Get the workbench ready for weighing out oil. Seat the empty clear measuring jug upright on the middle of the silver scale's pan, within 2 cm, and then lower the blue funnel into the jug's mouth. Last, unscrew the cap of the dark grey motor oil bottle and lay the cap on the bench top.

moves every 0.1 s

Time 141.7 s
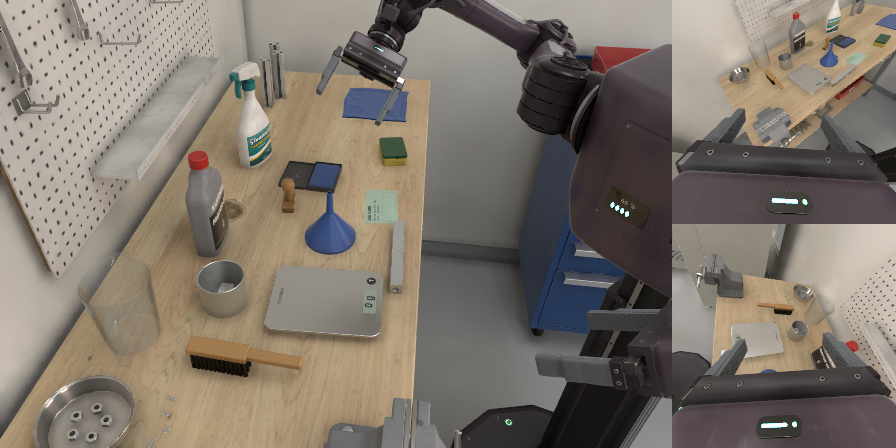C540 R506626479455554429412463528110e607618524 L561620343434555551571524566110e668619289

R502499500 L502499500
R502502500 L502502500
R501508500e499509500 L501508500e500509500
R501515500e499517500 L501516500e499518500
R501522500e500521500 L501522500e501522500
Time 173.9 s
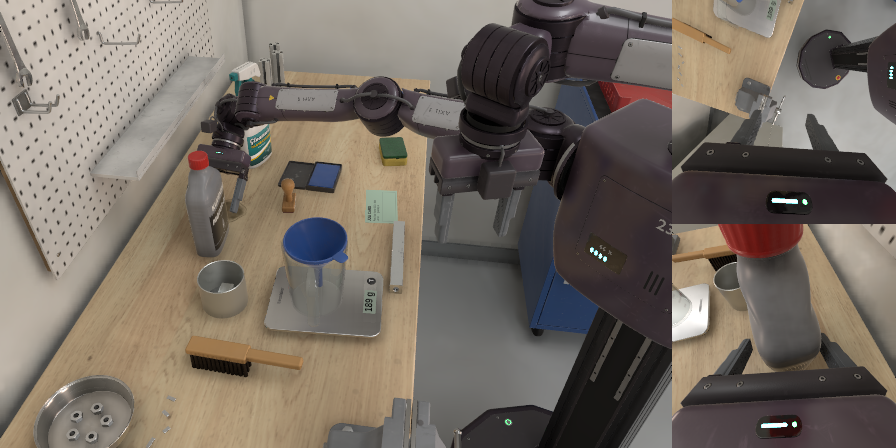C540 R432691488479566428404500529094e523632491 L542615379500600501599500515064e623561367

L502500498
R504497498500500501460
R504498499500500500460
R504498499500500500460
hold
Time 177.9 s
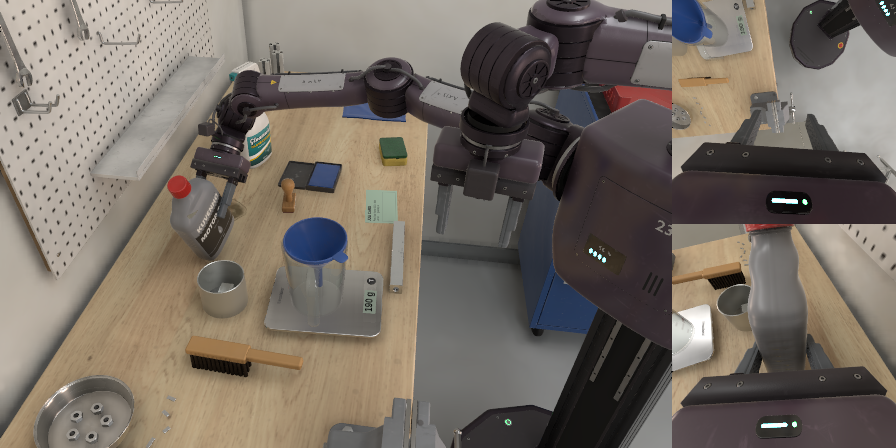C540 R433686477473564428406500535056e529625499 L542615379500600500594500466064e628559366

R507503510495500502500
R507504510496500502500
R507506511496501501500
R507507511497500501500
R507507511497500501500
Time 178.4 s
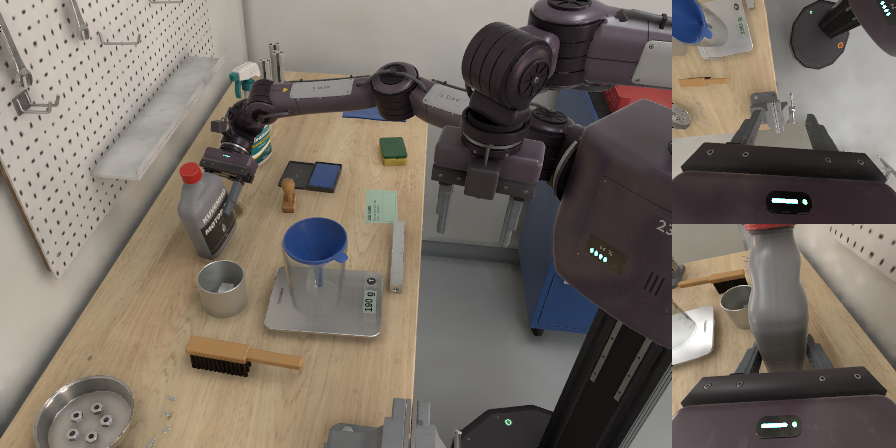C540 R434688482470554421407499535056e532630503 L542615379500600500594500466064e627559366

R506508508496500501500
R506507508497500500500
R505505504
R504503500
R503501498501500500500
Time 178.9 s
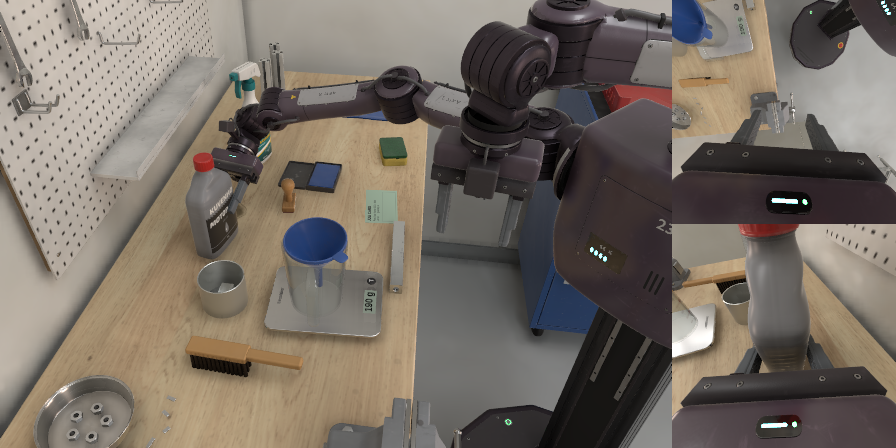C540 R436690486469549418407500536056e534632505 L542615379500600500594500466064e627559366

hold
hold
R504498498
R505498498502499499520
R505498498
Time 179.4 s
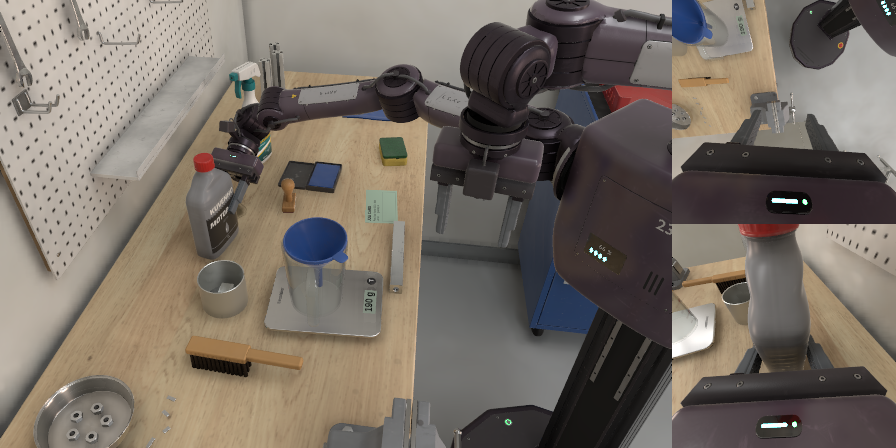C540 R436690486469549419407500536056e535632506 L542615379501600500594499466064e627559366

hold
hold
R503497500500500500500
hold
hold
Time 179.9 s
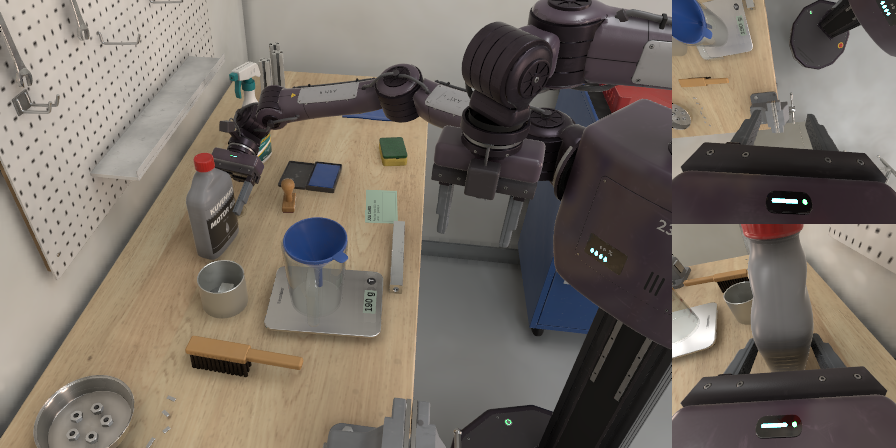C540 R437690485469550419406500535076e534632505 L542615379500600500594500466064e627559366

R501494496497500501500
R500488493495500502500
R500484491493500503500
R499482489493500503500
R498486488495500502500
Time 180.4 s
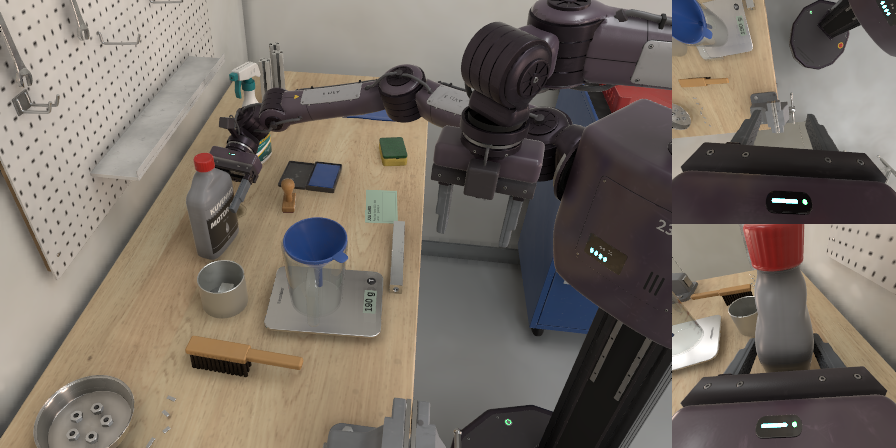C540 R436685482468541415406500535076e536633507 L542615379500600500594500466064e627559366

R497489487
R499495491
hold
hold
R502498500500500500460
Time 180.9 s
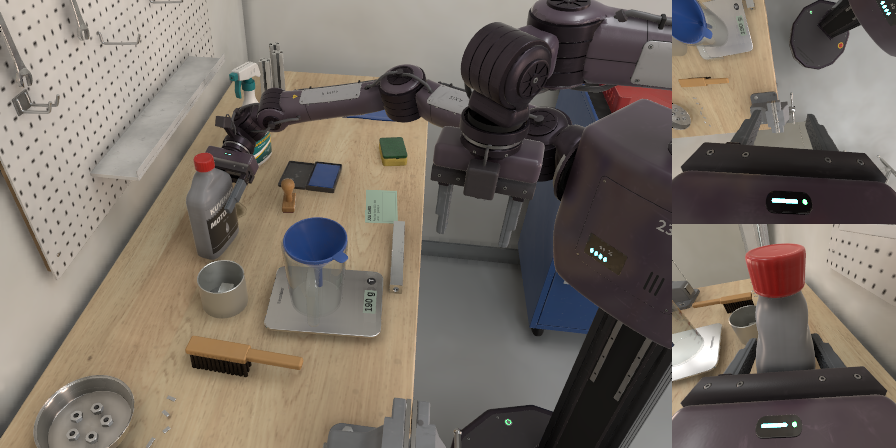C540 R434682479468539414406500535076e536633507 L542615379500600500594500466064e627559366

R502498500500500500460
R502498499500500500460
hold
hold
R503499500500500500460
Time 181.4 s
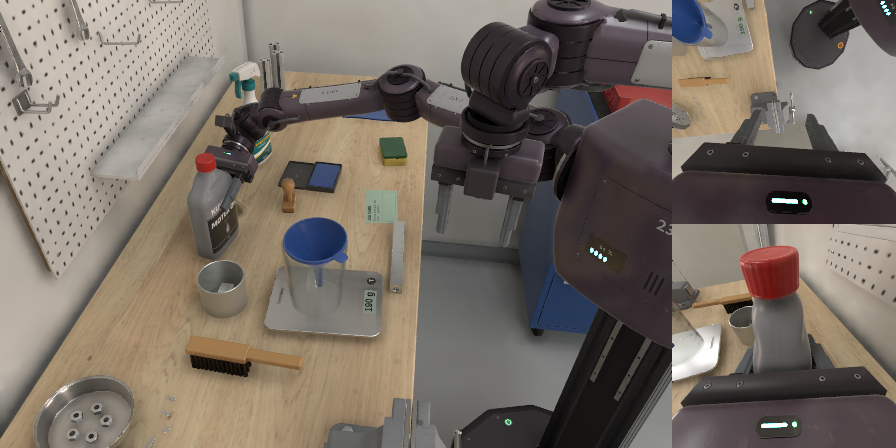C540 R434682479468539414406500535057e536632507 L542615379500600500594500466064e627559366

R503499500500500500490
R503499500500500500490
R503498499500500500490
R503490499
R503481499
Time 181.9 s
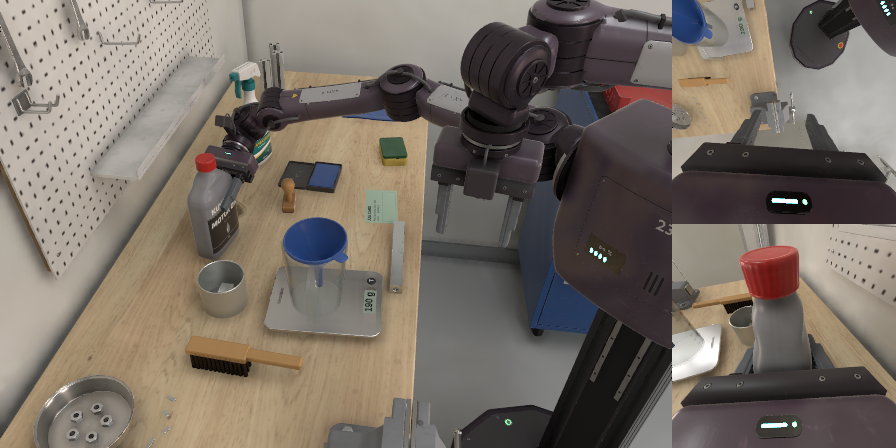C540 R434682479468540414406501535058e536632507 L542615379500600500594500466064e627559366

R502473499
R502469499
R503474498
R503484498
hold
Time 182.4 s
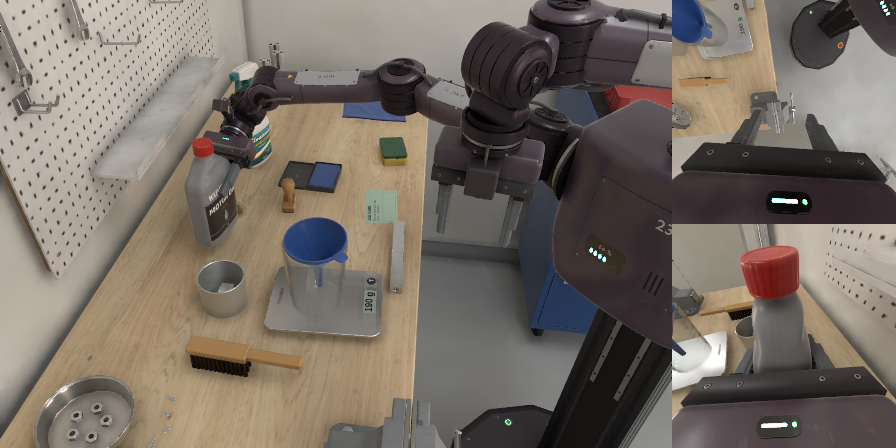C540 R434673479468540414406500535058e535628506 L542615379500600500594500466064e628559366

R502494500
hold
R504494499 L503500499500501500500
R506488491500499501500 L503500499500514500500
R508481481500497501500 L503499499500532501500
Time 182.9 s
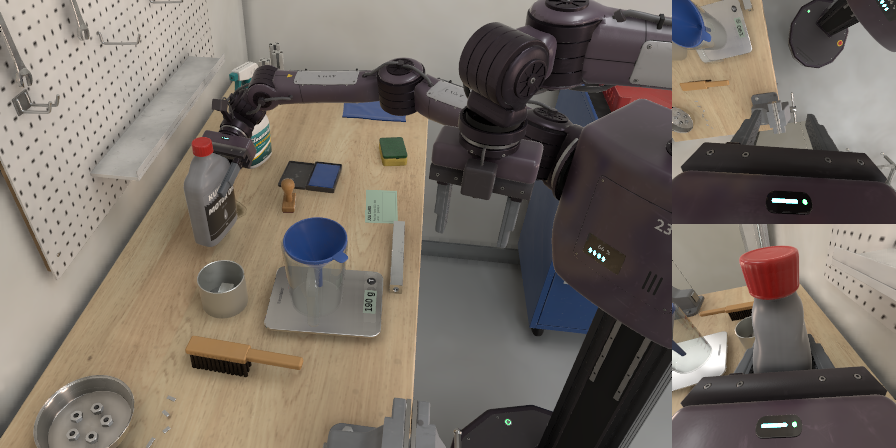C540 R434672478468540414406500535058e535628506 L542615379501600500591499458064e628559366

R510472469499495501500 L504499499501529501500
R513466461499493500500 L504499499501513500500
R514463456499492500500
R513464455499491501500
R515466455499491501500
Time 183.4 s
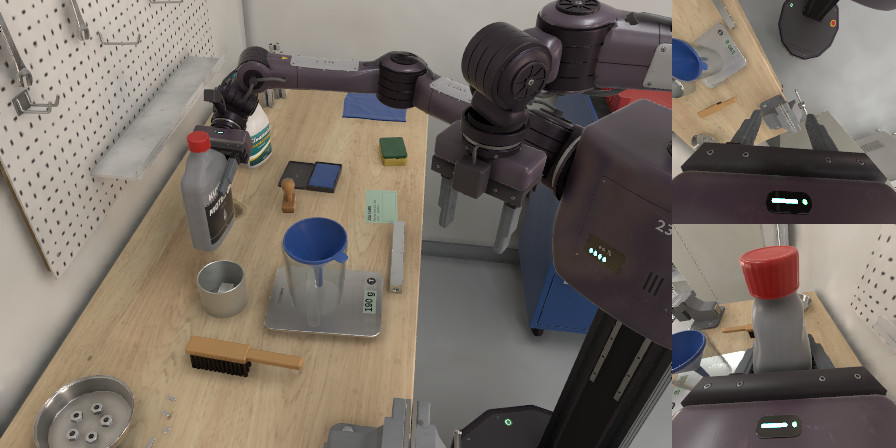C540 R439656457479539410403500522058e533624504 L542615379501600500576500435064e629558365

R518467454500490500500
R523471454500489500500 L503499499
R527474453499488501500
R530480454499487500500
R533484454499485500500
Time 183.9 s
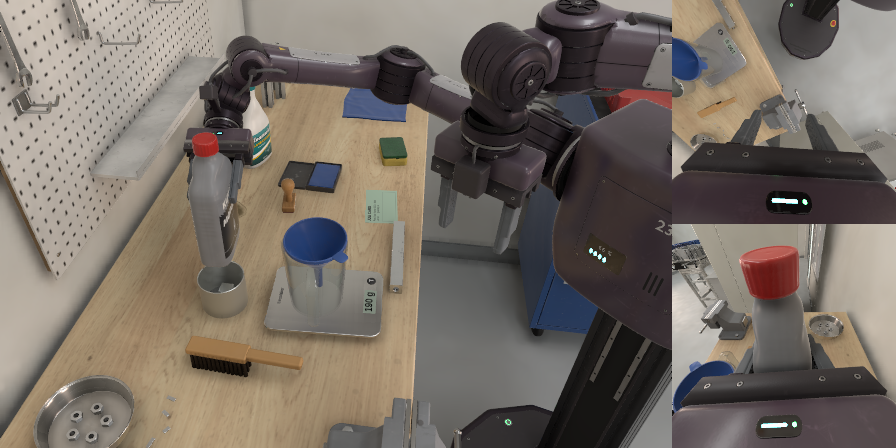C540 R450643431499539408400500501058e531620501 L542615379501600500577500436064e629558365

R536489455499484500500
R538492456500484501500 L502500500
R540494457500483501500
R542496458499483500500
R543498460499483500500
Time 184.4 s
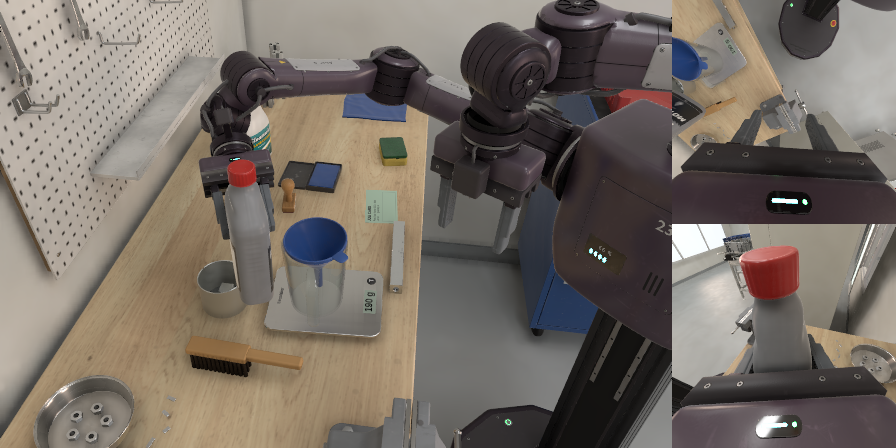C540 R470640407527539412405500470058e527618496 L542615379501600500577500436064e629558365

R544501463500484500500
R546503467500486500500
R549506470500487500500
R550509475499488500500
R551512480499489500500
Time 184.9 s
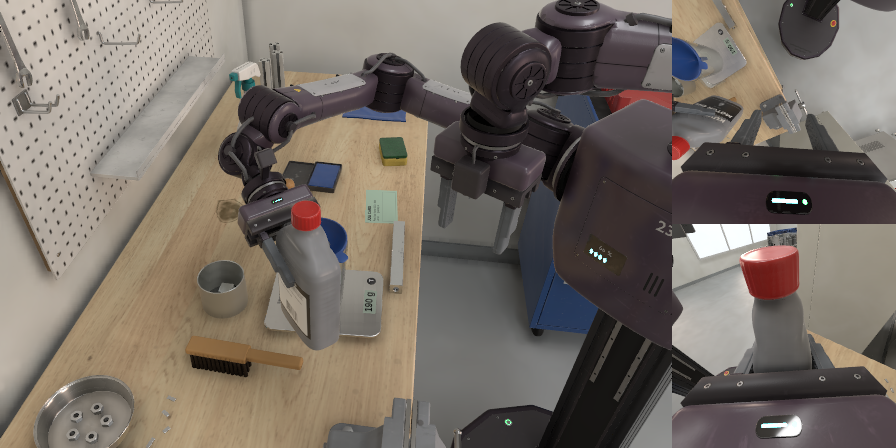C540 R495644388550539423416500445058e525620493 L542615379501600500577500436064e629558365

R552516485500492500500
R552518488500493500500
R552519492500494500500
R551520494500495500500
R551521495500496500500
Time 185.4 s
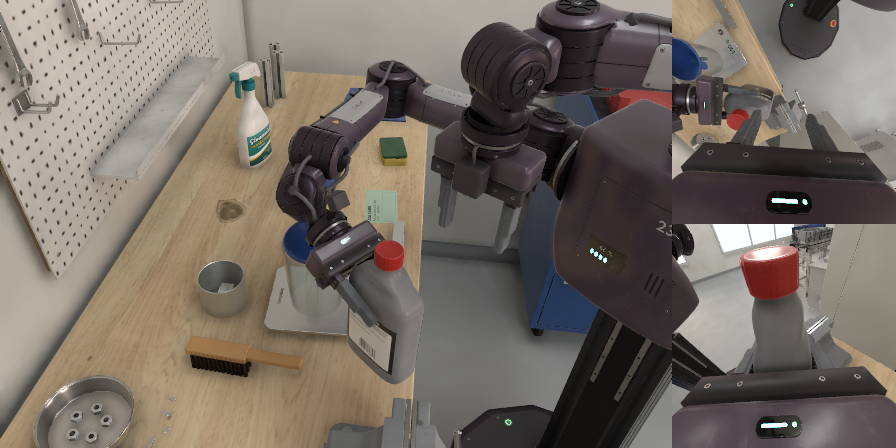C540 R523655382560539430424500435058e528626498 L542615379501600500577500436064e629558365

R549521495500496500500e504502506
R541517496499496500500
R531511497499497500500
R518506498
R507501499
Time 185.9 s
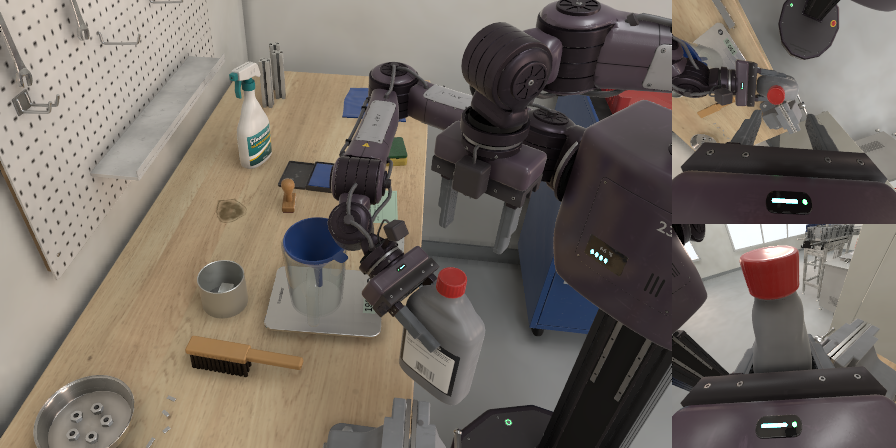C540 R542664379564539434429500430058e529627499 L542615379501600500577500436064e629558366

hold
hold
R501498501
hold
hold
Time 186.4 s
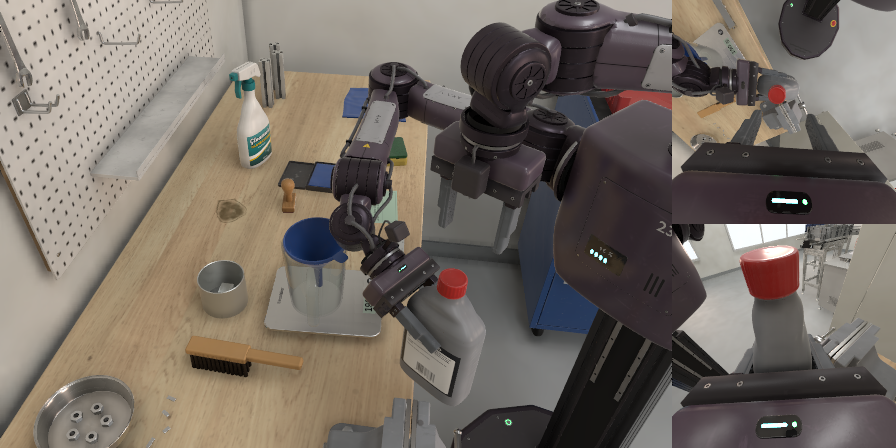C540 R542664379564539434428500430058e529627499 L542615379501600500577500436064e629558365

R500498501
R498499502
hold
hold
R502498500
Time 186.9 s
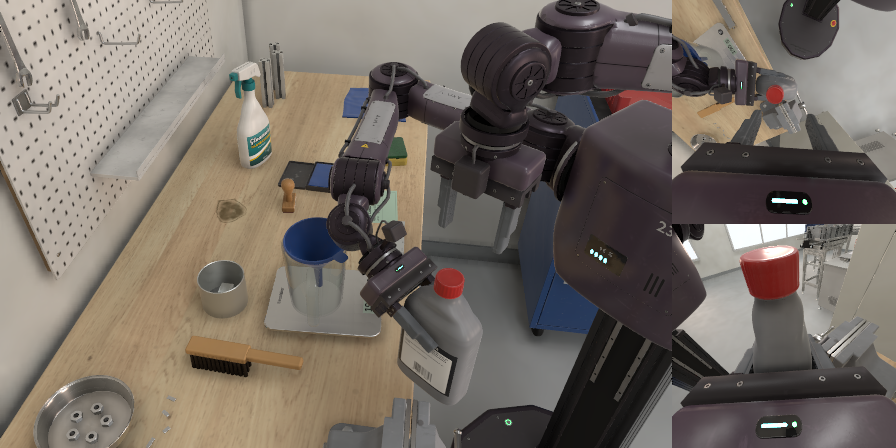C540 R541665380564539434428500430057e529627500 L542615379501600500577500436064e629558365

hold
hold
L501507502
L499518505499500501500
L498529507
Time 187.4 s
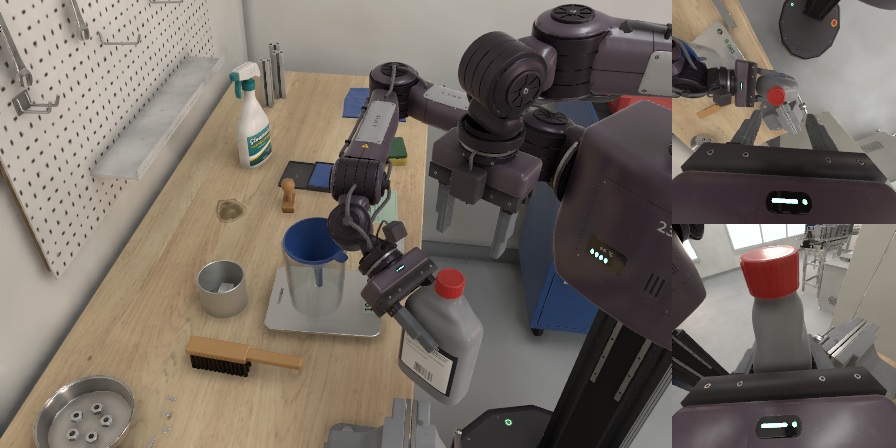C540 R541665380564539434428500430057e529627500 L541619380500600500577500436064e628559365

L496537509500500501492
L497537507
L499534504e483507489
L501528502e485507491
L502522501e488506493
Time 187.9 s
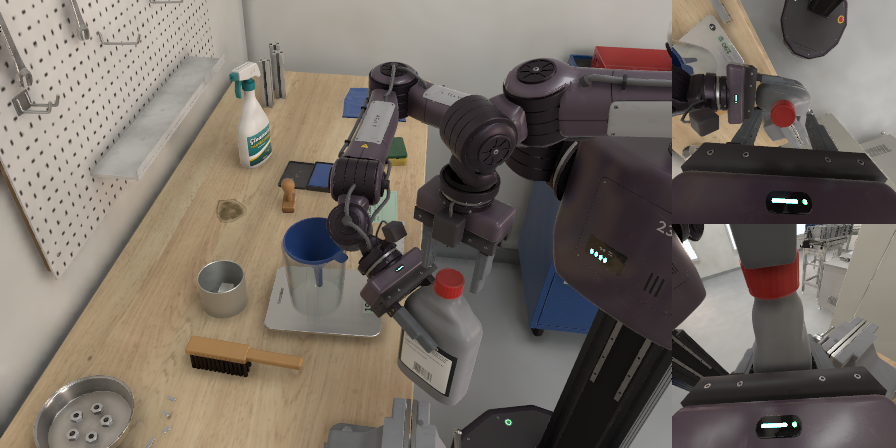C540 R541665380564539434428500430057e529627500 L539638383500600500577500436057e621562359

L502512500e492504497
Le495502500
L503500500
L503499500500500500460
L502499500499500500460
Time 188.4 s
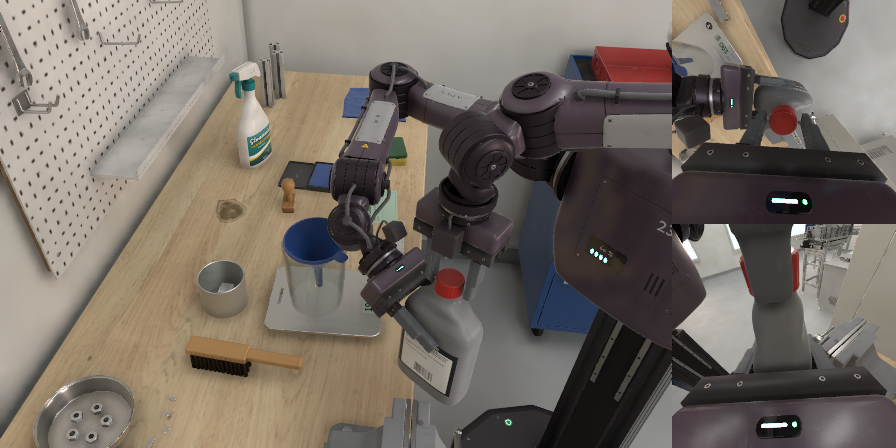C540 R541665380564539434428499430057e529627500 L539641383500600500577500436042e620562357

L502499500500500500460
L502499500500500500490
L502499499500499500490
L502499499500483501490
L502499499500463501500
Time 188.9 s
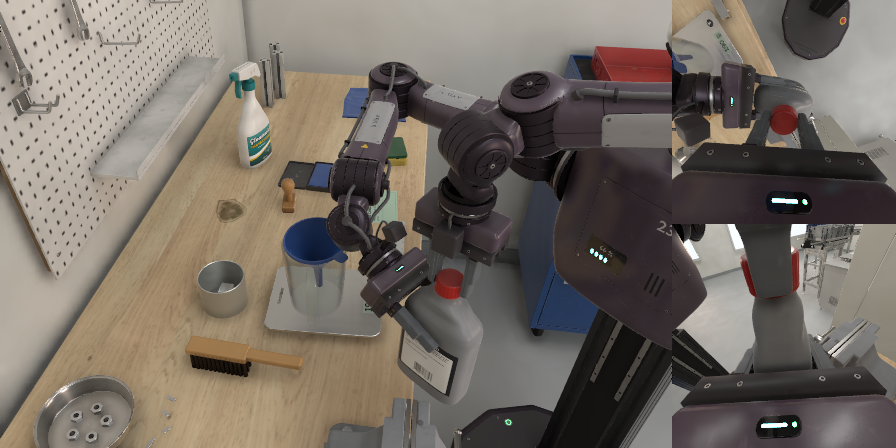C540 R541665380565539435429499429057e529627499 L539641383499600500582500443038e619563357

L502499499500451501500
L502499499500448500500
R501498501501502500500 L502499500500449500500
L502499500499450500500
L503500500499450500500
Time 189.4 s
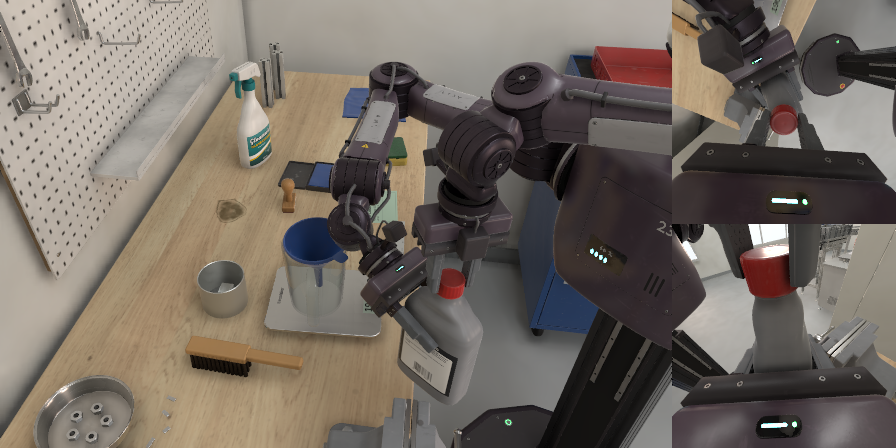C540 R541665380564539434428499431057e529627500 L539641383499600500595501532038e614566352

L503499499500450500500
L503499499500450500500e493504502
L503499499500450499500e496501506
L504499500499451499500e497501507
L504499500499451499500e497501507
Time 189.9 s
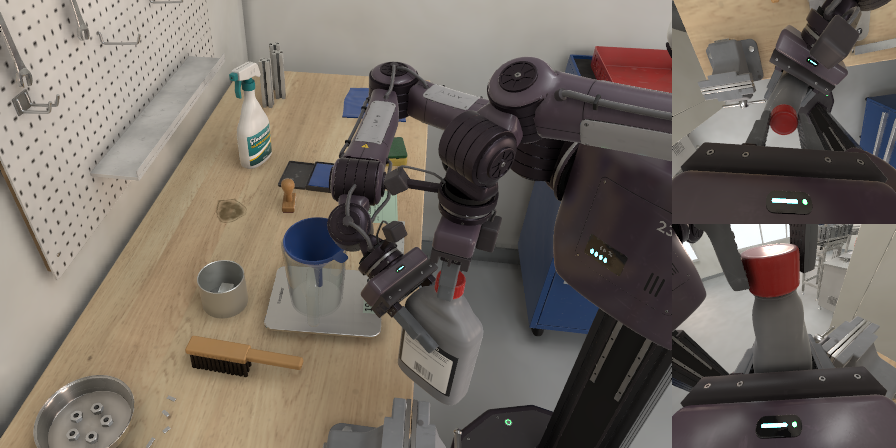C540 R541665380564539434428500430057e529627500 L539641383498600500529500596038e612568350

L503500500500450499500e497501507
L503500500500450499500e498500507
L503499500500451499500e498500507
L504499500500450499500e497501506
L504499500500450499500e497501506
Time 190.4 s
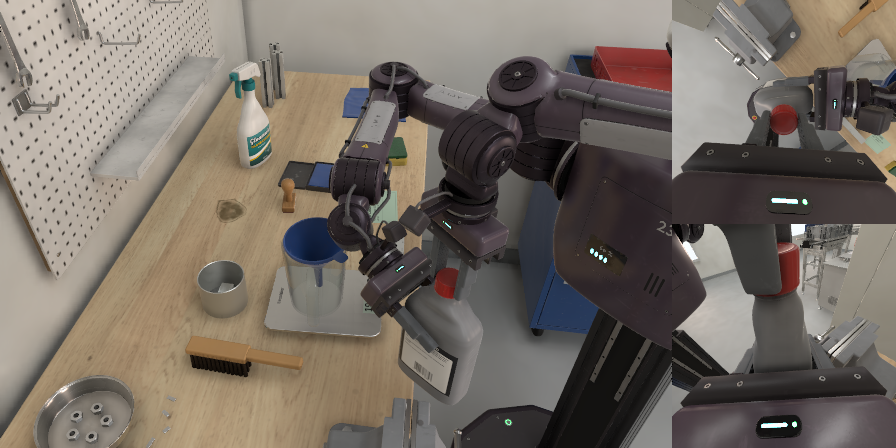C540 R541665380564539434428500430057e529627500 L539641383498600499439499579038e612568350

L504499501500450499500e498500507
L503499501500450499500e498500507
L503500501501451499500e497502505
L503500501501451500500e497502504
L504499500501451500500e497501504
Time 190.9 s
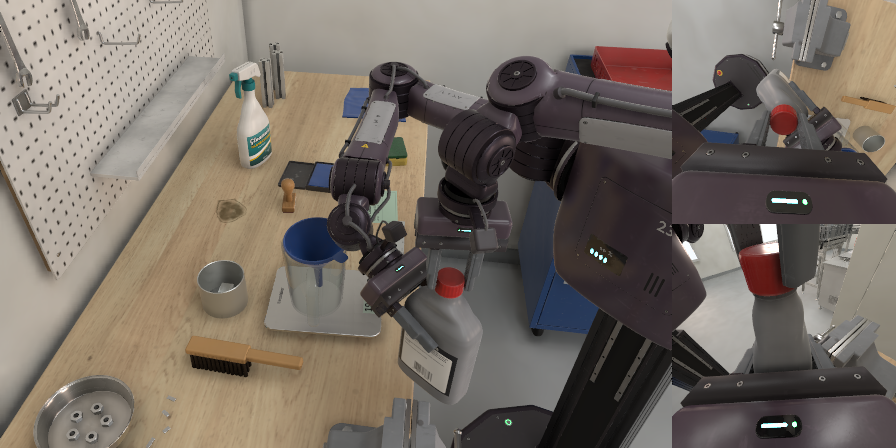C540 R541665380564539434428500430057e529627500 L539641383498600499400498497038e612568351

L504499501501450500500e498500505
L503499501501450500500e497501504
L503499501501451500500e495502503
L502499501501451500500e496502503
L502500500501450500500e498501503
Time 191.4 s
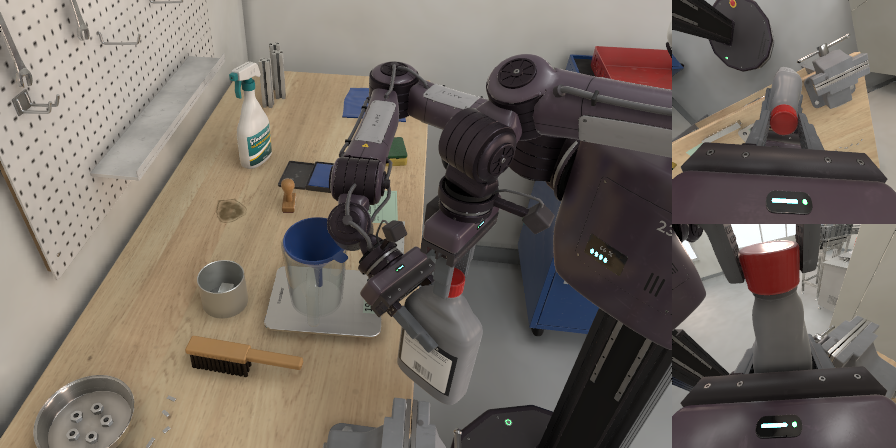C540 R541665380564539434428500430057e529627500 L539641383499600499444498417038e612568351

L503499500501451500500e499500503
L503496500501467500500
L503492500501487500500
hold
L502497500
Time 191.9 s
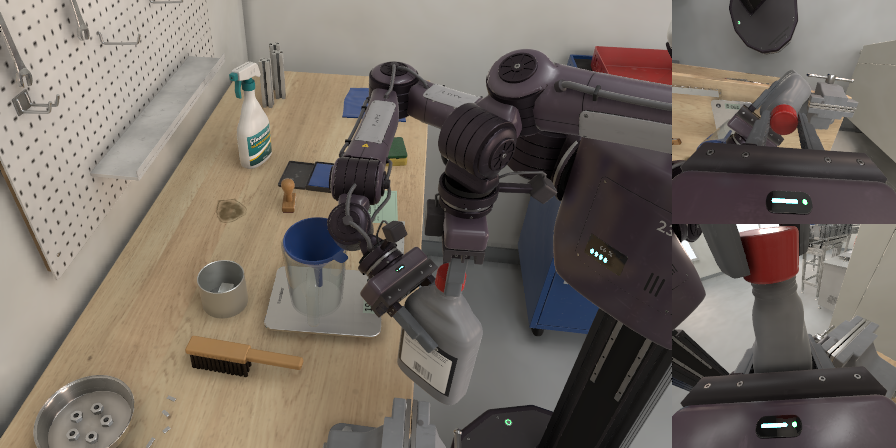C540 R541665380564539434428500431057e529627500 L539639383500600500489500401038e612568352

hold
hold
hold
hold
hold
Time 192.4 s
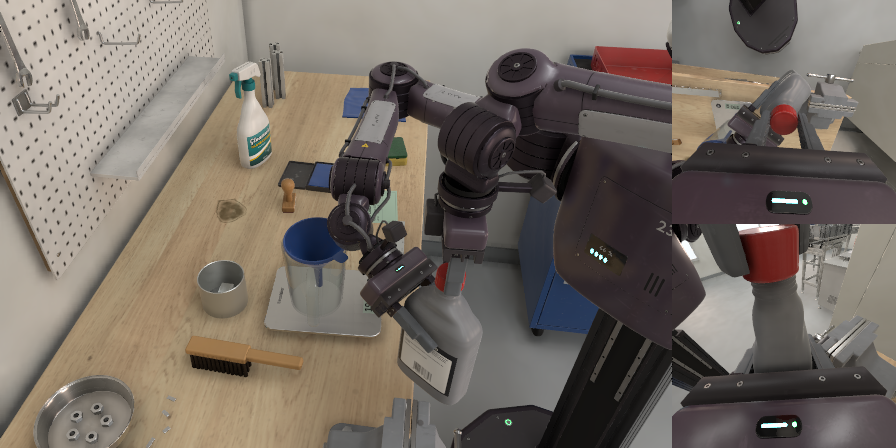C540 R541665380564539434428500431057e529627500 L539639383500600500489499401038e612568352

L501499500
hold
L502500500
hold
hold
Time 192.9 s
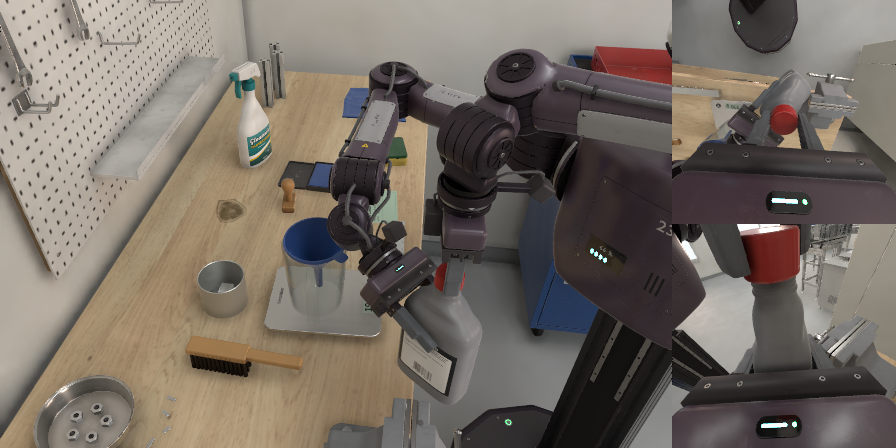C540 R541665380564539434428500431057e529627500 L539639383500600499489499401038e612568352

R502497500
hold
Le493505500
L502496501
L502487500
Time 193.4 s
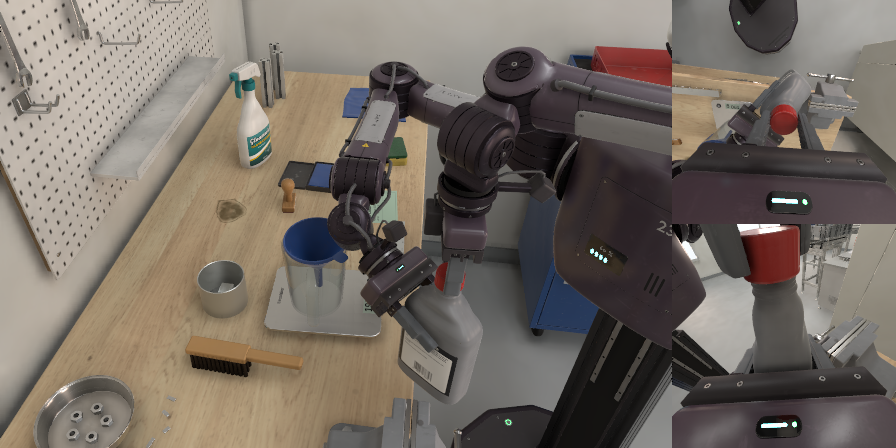C540 R541665380564539434428500431057e529627500 L539638383500600500489500401038e611569352

L503476499
L508469498
R499496501 L510471497
R488491502 L507483498
R475485503499502500500 L503495499
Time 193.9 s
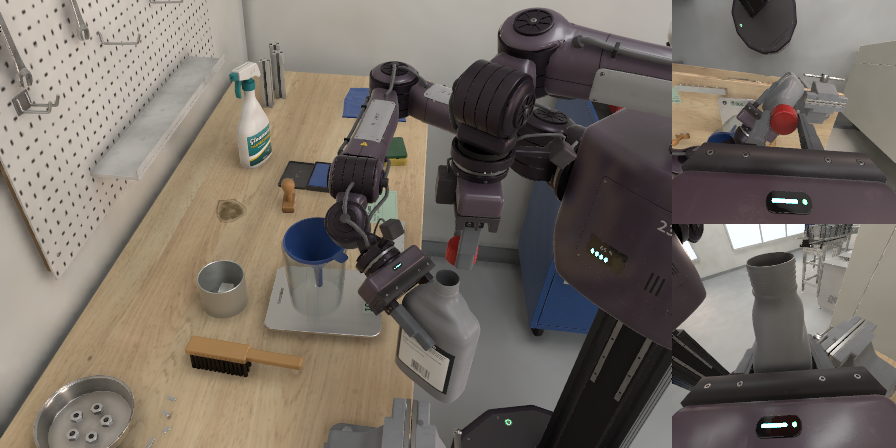C540 R539664380564539434428500430057e529627499 L541626382499600500489500401038e616564359

R462480504499504500500 L501500499
R455477506500505500500
R453475506500505500500
R454475506499505500500 L502503501500501501500
R454475508499505500500 L498514501499505501500
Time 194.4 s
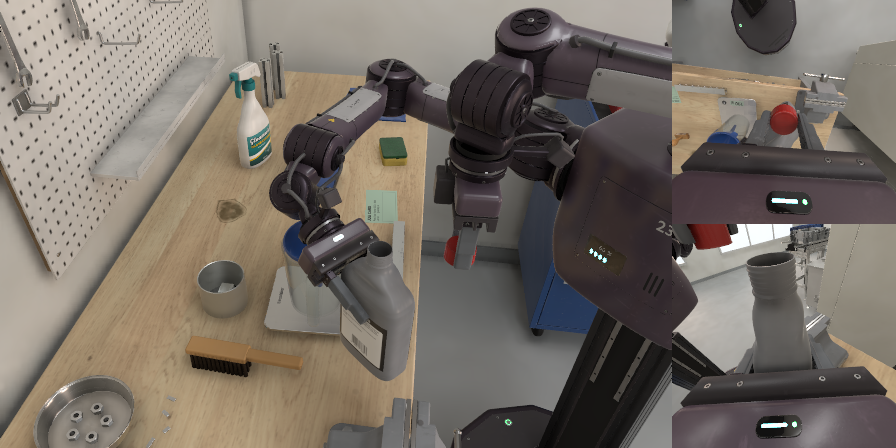C540 R514653384558539429423500437057e527624497 L540626382499600499488499401038e616564359

R453476510500506500500 L493526502499509501500
R451479514500508500500 L487538504500512502500
R452482518499509500500 L484546505500514503500
R454484523499511500500 L484549506500515503500e478519489
R457486527500513500500 L484548507500516503500e479519495
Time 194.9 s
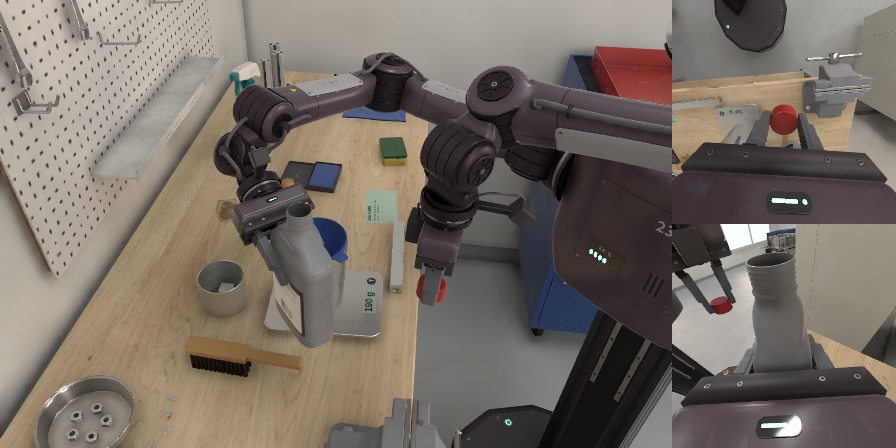C540 R487644393546539421414500450057e525619492 L532648384497600499466498406038e606572351

R459489532500514500500 L484548507500516503500e475526495
R460492535499515500500 L484549506500516503500e472532494
R462495538499516500500 L484550504500514503500e472535495
R464497540500516500500 L486551503500512503500e474537495
R465498541500517500500 L490552501500509502500e477537497
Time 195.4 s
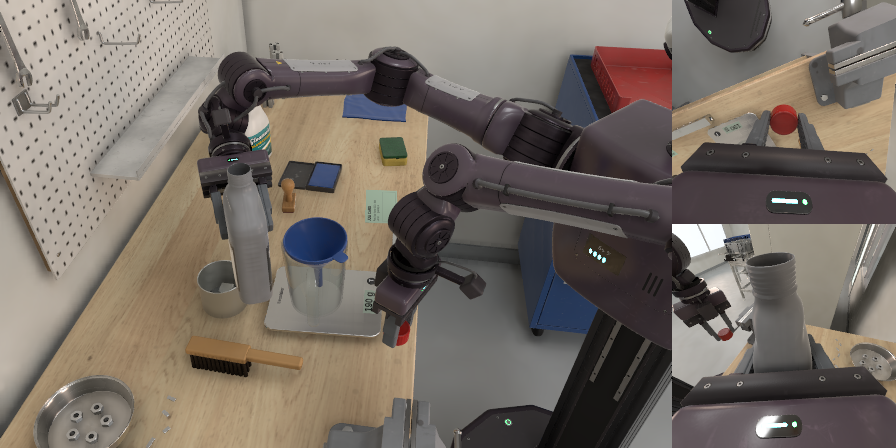C540 R465641413522539411403500476057e528618496 L523675388492600501442496419038e593588348

R467499541500517500500 L492551500500506502500e479539498
R469501543500516500500 L495551498500503501500e482539498
R470504544500514500500 L497549497500501501500
R474509545499513500500 L499541497
R477512546499513501500 L500532497e491527501
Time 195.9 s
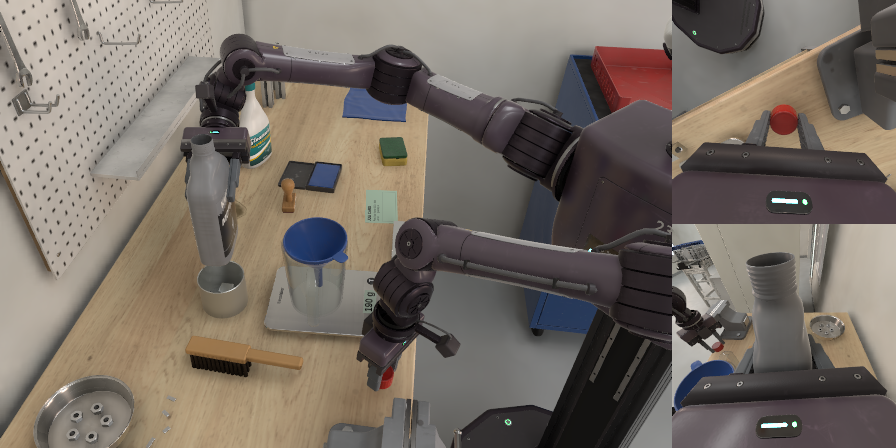C540 R447644436496539408400500504057e530619499 L519703387491600501437495422038e585606346

R481516547500512500500 L501521498e493523501
R485518546500509500500 L502512499
R489521545500508500500 L503505499
R491523544500507501500
R492524545500507500500
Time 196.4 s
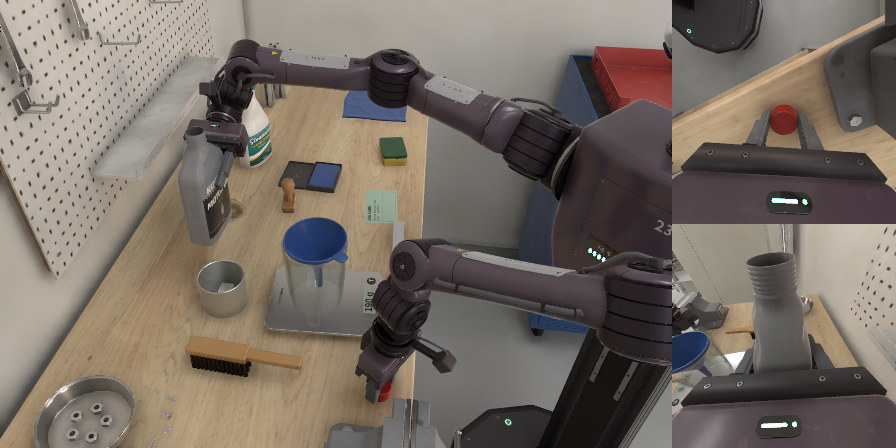C540 R437657462480539410402500522057e529621499 L519709387491600501437495422038e583612345

R493525543500506500500
R494528537500506500500
R495529528500505500500e498522499
R497526515e499521499
R500520504
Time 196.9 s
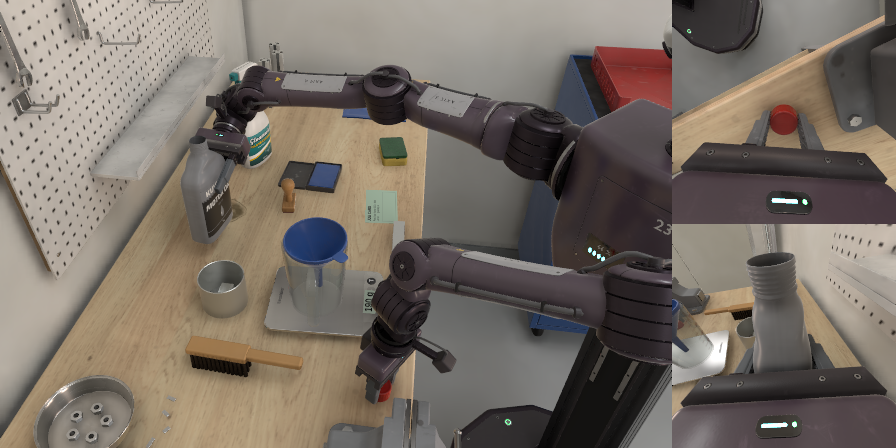C540 R432673480472539412405500530057e528629498 L519709387491600501437495422038e583612345

R502510499
hold
hold
hold
hold
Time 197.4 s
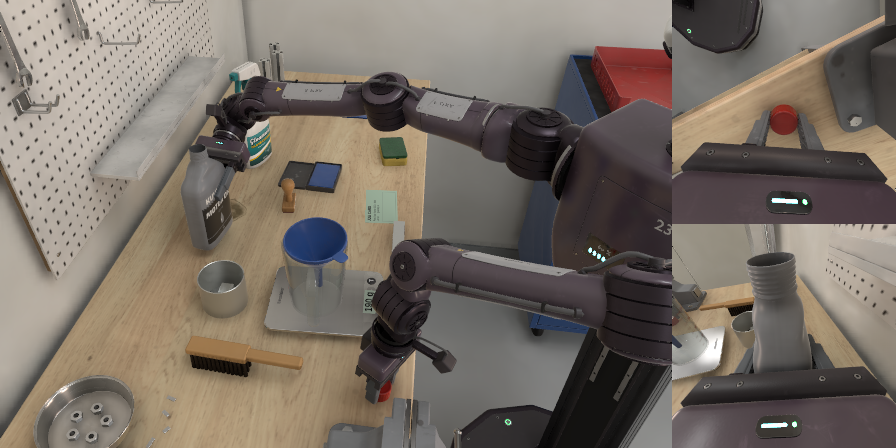C540 R431677480472539412405500530057e527632497 L519709387491600501437495422038e583612345

hold
R506494497500500501500
R507493497
R506493498
hold
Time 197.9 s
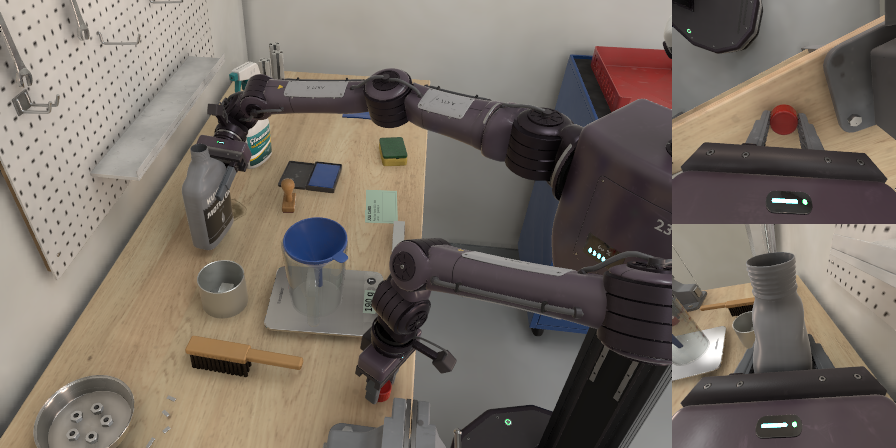C540 R432676480472539412405500530057e529631499 L519709387491600501437495422038e583612345

hold
hold
R505503499 L502500499
R505511499 L502501499
R504512499
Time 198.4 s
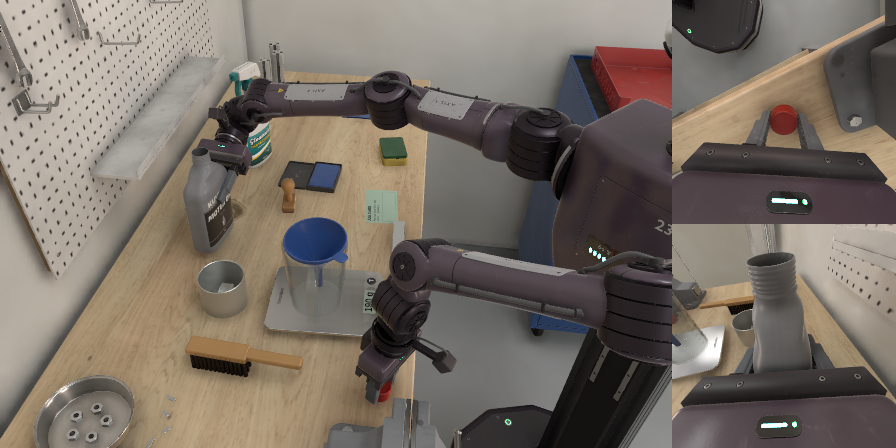C540 R432679480472539412405500530057e528633499 L519709387491600501437495422038e583612345

R503509498500500500533 L502501499500500500524
R504503498
R504499499
hold
hold
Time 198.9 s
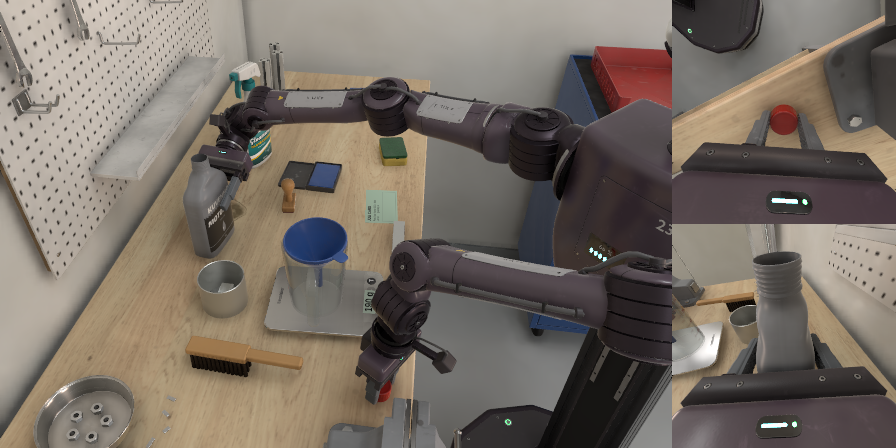C540 R432682480472539412405500530077e528635497 L519710387491600501437495422045e583612346

hold
hold
hold
hold
Re501502502
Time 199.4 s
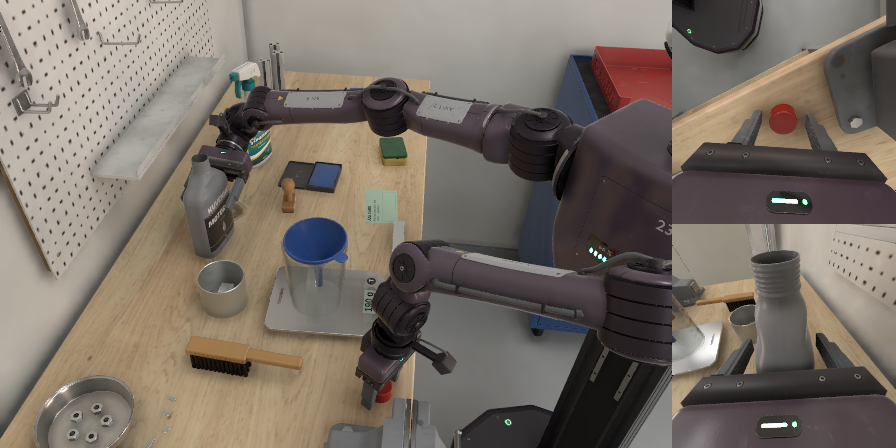C540 R432682480472539412405500530090e528635497 L519710387491600501437495422062e583612346

Re505502507
Re506503507
hold
Re501504501
hold
